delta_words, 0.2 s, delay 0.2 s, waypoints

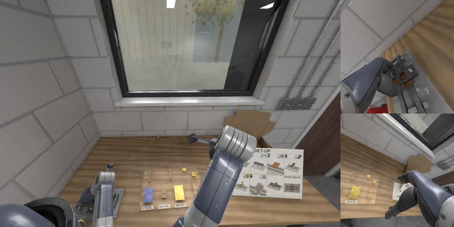R 174 404 309, 0 100 0, 31 0 95, 96, tips 15 -12 123, 21 106 124, 4 106 125, -13 107 122, -28 104 102. L -421 742 311, -2 100 -1, 100 2 3, 20, tips 16 -23 124, 16 -72 126, 6 -45 63, -10 -43 56, -22 -42 51. Base. Camera 803, 0 51 86, 100 0 0

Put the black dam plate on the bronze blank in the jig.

R right 0 L down 1 tipaway 0 open 8t500508500i500493500m500500502r500501501l501501501
